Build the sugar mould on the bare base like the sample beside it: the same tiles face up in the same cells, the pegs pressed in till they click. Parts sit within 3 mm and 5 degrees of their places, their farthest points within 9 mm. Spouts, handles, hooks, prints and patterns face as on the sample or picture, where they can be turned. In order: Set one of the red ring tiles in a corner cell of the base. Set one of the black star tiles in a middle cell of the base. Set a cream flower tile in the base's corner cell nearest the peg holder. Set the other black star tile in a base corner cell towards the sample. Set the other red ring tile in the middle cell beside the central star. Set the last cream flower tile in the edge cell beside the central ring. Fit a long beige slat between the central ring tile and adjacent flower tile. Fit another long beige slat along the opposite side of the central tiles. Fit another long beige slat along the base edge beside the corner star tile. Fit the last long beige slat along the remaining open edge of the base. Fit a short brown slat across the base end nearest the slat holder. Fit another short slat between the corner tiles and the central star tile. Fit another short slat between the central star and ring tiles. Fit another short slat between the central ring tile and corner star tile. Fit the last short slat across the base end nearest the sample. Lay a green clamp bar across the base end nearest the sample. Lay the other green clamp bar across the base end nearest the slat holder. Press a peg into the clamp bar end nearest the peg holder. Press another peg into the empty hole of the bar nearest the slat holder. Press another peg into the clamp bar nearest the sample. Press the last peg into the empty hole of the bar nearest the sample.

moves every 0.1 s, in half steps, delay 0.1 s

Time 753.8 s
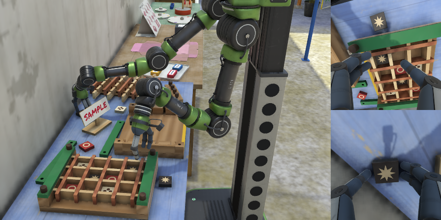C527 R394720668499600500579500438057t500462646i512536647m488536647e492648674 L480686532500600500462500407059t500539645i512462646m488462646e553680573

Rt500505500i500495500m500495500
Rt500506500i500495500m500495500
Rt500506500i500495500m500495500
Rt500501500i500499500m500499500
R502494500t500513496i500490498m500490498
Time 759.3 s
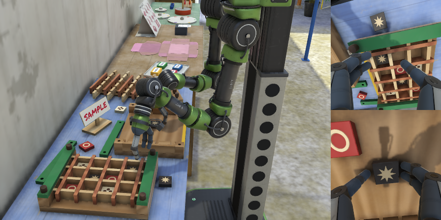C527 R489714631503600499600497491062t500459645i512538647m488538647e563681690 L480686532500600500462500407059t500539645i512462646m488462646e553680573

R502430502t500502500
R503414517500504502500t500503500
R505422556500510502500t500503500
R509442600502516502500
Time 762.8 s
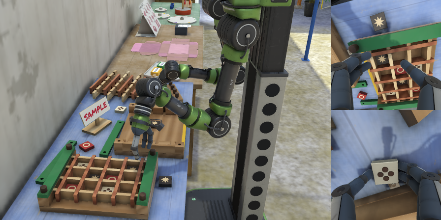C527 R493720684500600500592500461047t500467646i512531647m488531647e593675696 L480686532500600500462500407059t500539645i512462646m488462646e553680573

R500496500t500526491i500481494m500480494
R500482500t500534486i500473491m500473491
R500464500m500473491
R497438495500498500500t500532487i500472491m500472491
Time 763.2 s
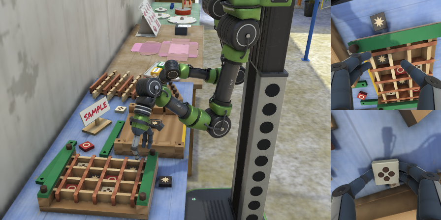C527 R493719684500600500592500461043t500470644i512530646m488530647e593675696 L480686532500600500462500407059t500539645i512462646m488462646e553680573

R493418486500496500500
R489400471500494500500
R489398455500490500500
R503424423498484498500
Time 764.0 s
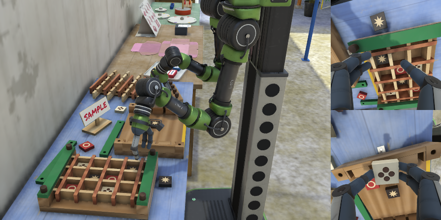C527 R495696662501600500597499476043t500471644i512530646m488530647e578679698 L480686532500600500462500408059t500539645i512462646m488462646e553680573

R576530405498476498500
R557554438498482498500
R533572468
R512572490
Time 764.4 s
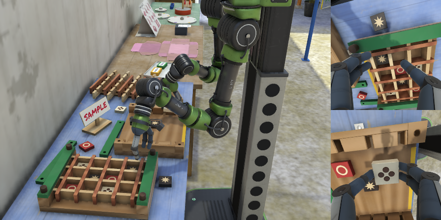C527 R506702647502600500599499490043t500471644i512530646m488530647e576679704 L480686532500600500462500407059t500539645i512462646m488462646e553680573

R504560499
R504536501
hold
hold
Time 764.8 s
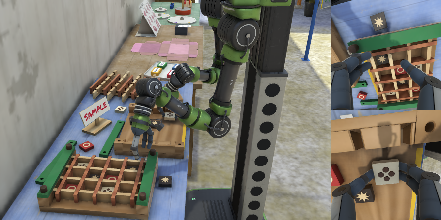C527 R507712646502600500599498490043t500471644i512530646m488530647e578678708 L480686532500600500462500407059t500539645i512462646m488462646e553680573

hold
R500504500500498500500
R498508500
R498510500
R500508500
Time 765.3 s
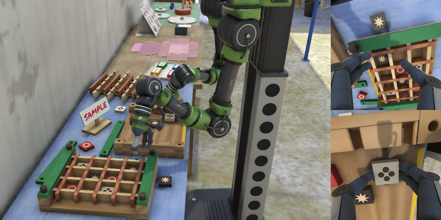C527 R507713646502600500600498491043t500471644i512530646m488530647e578677708 L480686532500600500462500407059t500539645i512462646m488462646e553680573

hold
hold
R502500502
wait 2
R502502500t500524492i500478494m500478494
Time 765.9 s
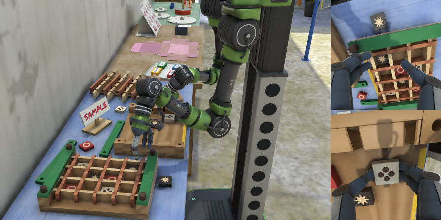C527 R507714646502600500600498491043t500471644i512530646m488530647e578677708 L480686532500600500462500407059t500539645i512462646m488462646e553680573

R504504501t500509498i500492499m500492499
Rt500499500i500501500m500501500
Rt500498500i500502500m500502500
Rt500498500i500503500m500503500
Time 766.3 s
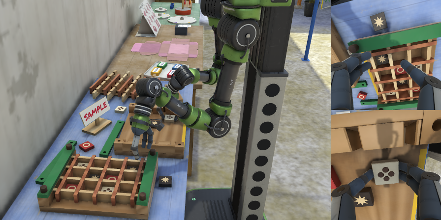C527 R507715646502600500600498491046t500468645i512532647m488532647e578677708 L480686532500600500462500407059t500539645i512462646m488462646e553680573

Rt500497500i500504500m500504500
Rt500493501i500506500m500506500
Rt500492501
Rt500492501i500503500m500503500
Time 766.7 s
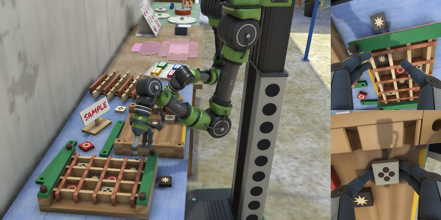C527 R507715646502600500600498491054t500465645i512536647m488536647e578677708 L480686532500600500462500407059t500539645i512462646m488462646e553680573

Rt500493501
R500494500 L508494502500498500500
R500478500t500495500 L522486500500490500500
R500456500t500499500 L545486501500478500500
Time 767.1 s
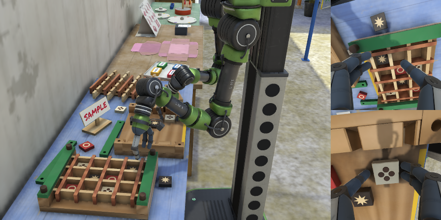C527 R507714646502600500600498491063t500458646i512538647m488538647e578677708 L481686532500600500463501407059t500539645i512462646m488462646e553680573

R502428502t500502500 L578502499500464500500
R489412512500506500500t500504500 L600532499500454500500
R460412537500518500500 L600570499500454500500
R434424566500530500500 L577602501498462500500
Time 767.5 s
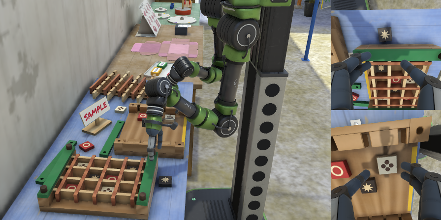C527 R506702647502600499599498489062t500459646i512538647m488538647e576678705 L494688531500600501484501401059t500539645i512462646m488462646e560681576

R416442594500538500500 L547620501498478498500
R415458612502544500500 L524616501498490498500
R424466626502546500500 L510596502500496500500
R437468634502546502500 L506566501
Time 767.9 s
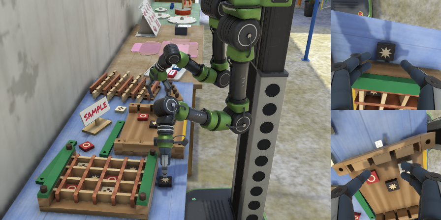C527 R492692663502600498594497466061t500460646i512538647m488538647e572680695 L502708531501600500498500400059t500539645i512462646m488462646e575680582

R446468640502546502500 L504534501
R454468642504548503500
R457468644504550503500 L502502502
R459468645504550501500
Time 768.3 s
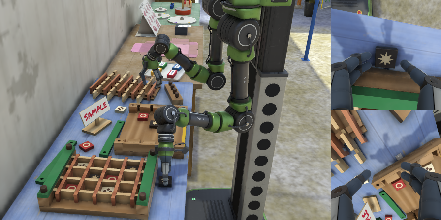C527 R482686688501600498581498441061t500460646i512538647m488538647e565681690 L502715531500600500498500400059t500539645i512462646m488462646e578680584

R459466645504552501500
R460468639504552501500
R462474629504550501500
R468488610504542501500
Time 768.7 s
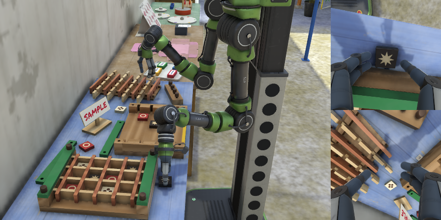C527 R474680712500600498559499419061t500460646i512538647m488538647e552680690 L502715532500600500498500400059t500539645i512462646m488462646e579680584

R478508579502530500500
R486520548502520500500
R495516524
hold
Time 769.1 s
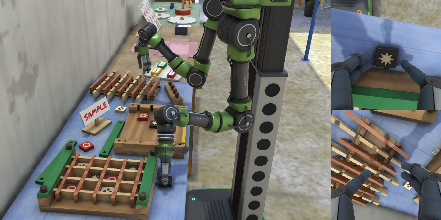C527 R470682726500600499543499410061t500460646i512538647m488538647e544679693 L502715532500600500498500400059t500539645i512462646m488462646e579680584

hold
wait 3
L500498498
hold
L500500498
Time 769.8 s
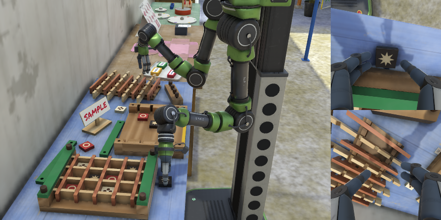C527 R470682726500600500543500410061t500460646i512538647m488538647e544679694 L502715532500600500498500400059t500539645i512462646m488462646e579680584

hold
hold
hold
L502508500
L502518500
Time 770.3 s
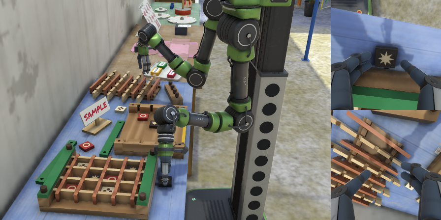C527 R470682726500600500543500410061t500460646i512538647m488538647e544679693 L502715531500600500498500400059t500539645i512462646m488462646e578680584

L502526500
L502526498
L502518498
hold
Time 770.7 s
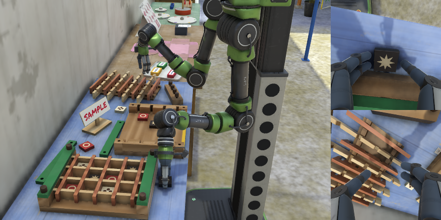C527 R470682726500600500543500410061t500460646i512538647m488538647e544679694 L502719531500600500498500400059t500539645i512462646m488462646e579680584

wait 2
L502500500t500496500i500504500m500504500
L502502500t500495500i500505500m500505500
hold
Lt500495500i500505500m500505500
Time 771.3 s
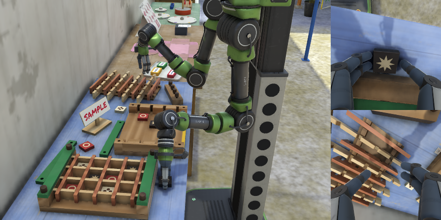C527 R470682726500600500543500410061t500460646i512538647m488538647e544679694 L502720531500600500498500400054t500536645i512465646m488465646e579680584

Lt500495500i500505500m500505500
Li500505500m500505500
Lt500499500i500501500m500501500
L502496500t500487497i500509498m500509498
L502482500t500474491i500519495m500519495
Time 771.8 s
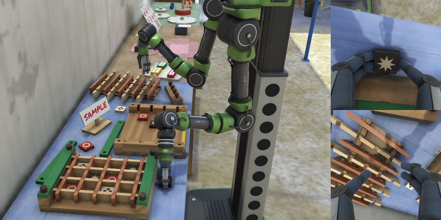C527 R470682726500600500543500410061t500460646i512538647m488538647e544679694 L502720531500600500498500400047t500533645i512469647m488469647e579680584

L500464500t500466486i500526492m500526492
L500440500t500468487i500527491m500527491
L500420502500502500500i500528491m500528491
L500396502500504500500
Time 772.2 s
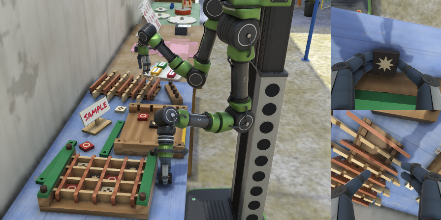C527 R470682726500600500543500410061t500460646i512538647m488538647e544679694 L502715531500600500498500400043t500529644i512469646m488469646e578680584

L499378506500506500500
L493374515500514500500
L486384528500526500500
L477420544502542498500
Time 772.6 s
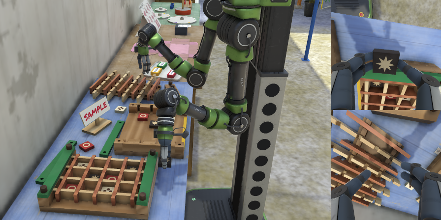C527 R470682726500600500543500410061t500460646i512538647m488538647e544679693 L501695532500600500494500400043t500529644i512469646m488469646e572681580

L468456559502556498500
L462484570502562498500
L459494575502564500500
L459500582502564500500
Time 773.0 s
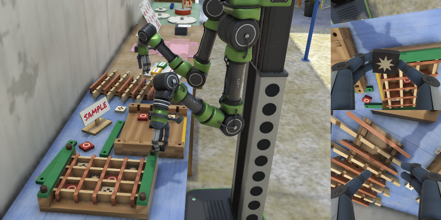C527 R470682726500600500543500410061t500460646i512538647m488538647e544679693 L496684542501600500464501407043t500529644i512469646m488469646e567681579

L463500586502564500500
L469500594502564500500
L478500600502564500500
L486506603502566500500
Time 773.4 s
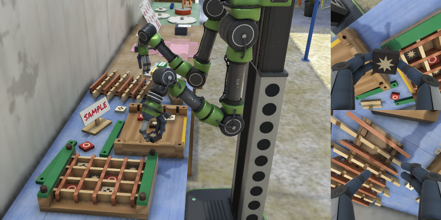C527 R470682726500600500543500410061t500460646i512538647m488538647e544679693 L489684557502600500431501427043t500529644i512469646m488469646e568681579

L491514606502566500500
L497522607502564500500
L505528609502564500500
L519532608504564501500
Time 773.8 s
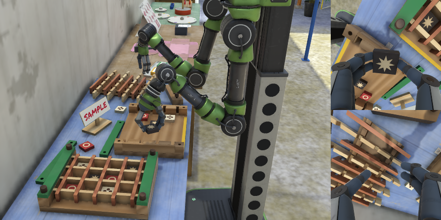C527 R470682726500600500543500410061t500460646i512538647m488538647e544679693 L487687576502600499408502460043t500529644i512469646m488469646e572681578

L535540601504562499500
L560558579502554498500
L577576554502544500500
L575582525502528500500
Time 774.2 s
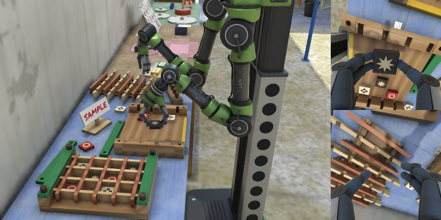C527 R470682727500600500543500410061t500460646i512538647m488538647e544679693 L492694593502600499400502497043t500529644i512469646m488469646e580680575

L558576505
L533568496
L515558497
L504538499
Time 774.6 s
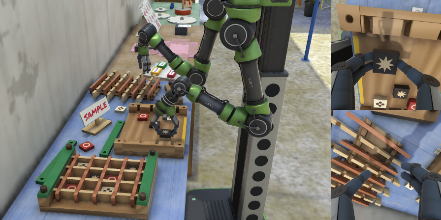C527 R470682726500600500543500410061t500460646i512538647m488538647e544679694 L502707596502600499400502510043t500529644i512469646m488469646e597676569

hold
hold
hold
L502502498
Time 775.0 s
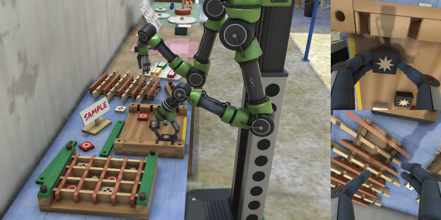C527 R470682726500600500543500410061t500460646i512538647m488538647e544679694 L502712596502600500400502509043t500529644i512469646m488469646e599675568

L500506498500500498500
L500510500
L500508500
L502506500
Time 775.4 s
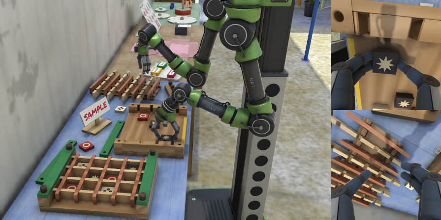C527 R470682726500600500543500410061t500460646i512538647m488538647e544679694 L502713596503600500400503509043t500529644i512469646m488469646e598675568

hold
hold
hold
L500500498t500476493i500522494m500522494
